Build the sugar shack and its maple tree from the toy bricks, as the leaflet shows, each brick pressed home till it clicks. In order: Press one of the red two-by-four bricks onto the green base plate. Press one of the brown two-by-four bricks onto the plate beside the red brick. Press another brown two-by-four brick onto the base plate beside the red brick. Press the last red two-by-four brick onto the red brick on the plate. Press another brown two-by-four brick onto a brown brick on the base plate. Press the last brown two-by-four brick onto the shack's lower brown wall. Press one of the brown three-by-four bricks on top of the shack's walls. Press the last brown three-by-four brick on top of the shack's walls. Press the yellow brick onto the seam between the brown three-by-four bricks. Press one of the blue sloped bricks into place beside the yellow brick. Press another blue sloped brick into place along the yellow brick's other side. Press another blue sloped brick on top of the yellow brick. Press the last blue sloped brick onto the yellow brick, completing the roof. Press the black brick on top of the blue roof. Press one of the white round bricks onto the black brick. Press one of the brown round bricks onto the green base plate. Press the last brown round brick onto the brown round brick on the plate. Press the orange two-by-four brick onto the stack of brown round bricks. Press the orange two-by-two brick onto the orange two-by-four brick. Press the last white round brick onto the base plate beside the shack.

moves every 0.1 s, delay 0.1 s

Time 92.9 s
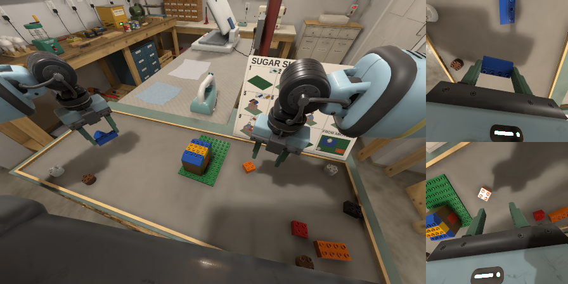C549 R541580308500600500589500455052e607524276 L411584336500600500568500574062e364533273 E510549

R547506480499502500500 L549490494500522500500
R547507479500502500500 L550490494500522500500
R547508479500502499500e534505458 L550491493500522499500
R546508480500502499500e529504457 L549491494500522499500
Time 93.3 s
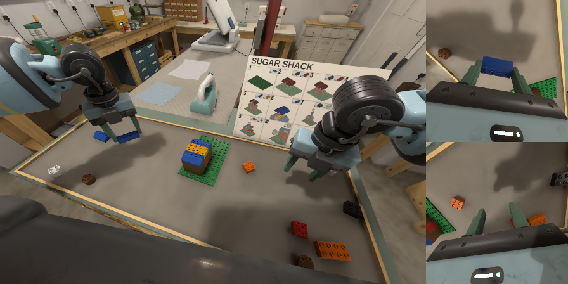C549 R562583298499600500588501452052e625528259 L433580333500600500589500546062e372529284 E510549

R546508481500503500500 L549492494500523500500
R546509481 L550493494500523500500
R546511480499502499500 L550494493499522500500
R544510480500502499500 L550493494500522499500e536490524
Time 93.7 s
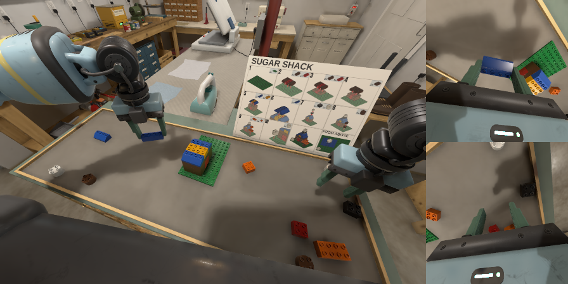C549 R583588289499600500586501449052e637531239 L455576330499600500599501513062e384525296 E510549

R537508484500502500500 L550494494500522499500
R528507488 L549494494500522500500
R519505493500501499500 L544496495500520500500
R511503496 L538497496500517499500
